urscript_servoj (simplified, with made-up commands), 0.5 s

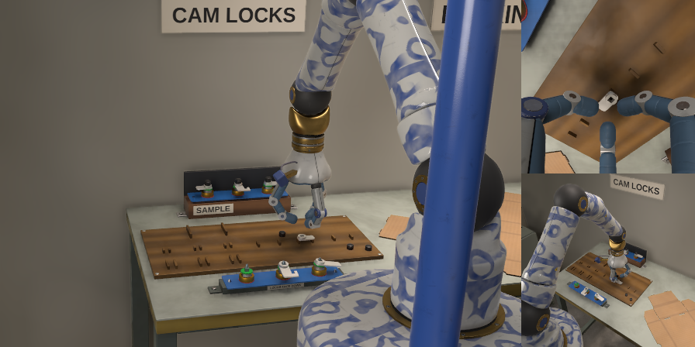R joints 11 40 -5 101 4 40 -9, 518 -121 42, -1 0 -100, 99 -15 -1, 24, tips 0 -20 132, 17 10 133, -17 10 133. Torso joints 533. Base. Camera -553 733 621, 77 -54 -33, -56 -83 3
servoj([0.1953, 0.6923, -0.0803, 1.7671, 0.0767, 0.6927, -0.1657])
rq_move(212)
set_thumb([0.000, -0.020, 0.132])
set_index([0.017, 0.010, 0.133])
set_middle([-0.017, 0.010, 0.133])
set_torso([0.533])
set_base([0.000, 0.000, 0.0000])

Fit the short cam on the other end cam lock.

servoj([0.1964, 0.7143, -0.0803, 1.7533, 0.0800, 0.6778, -0.1621])
set_index([0.017, 0.009, 0.133])
set_middle([-0.017, 0.009, 0.133])
